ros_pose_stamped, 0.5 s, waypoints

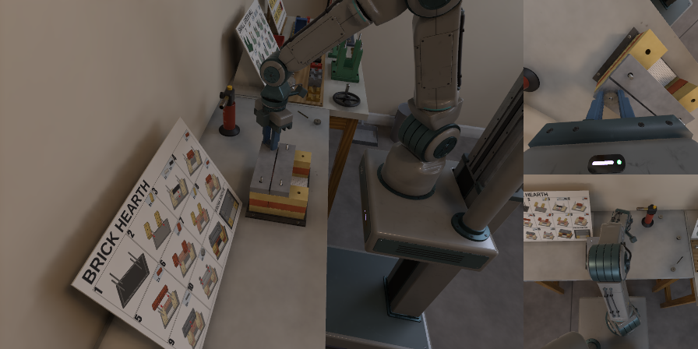R 465 5 114, 0 0 -100, -72 69 0, 25. Base. Camera 397 753 683, 8 -73 -68, -98 -17 6
pose: {position: {x: 0.4654, y: 0.0049, z: 0.1145}, orientation: {x: -0.392, y: 0.920, z: 0.000, w: 0.001}}
gripper: {position: 0.0247}
base: {forward: 0.0000, left: 0.0000, turn_left: 0.000}

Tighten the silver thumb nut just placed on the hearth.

pose: {position: {x: 0.4659, y: 0.0067, z: 0.1155}, orientation: {x: -0.136, y: 0.991, z: 0.000, w: 0.001}}
gripper: {position: 0.0397}
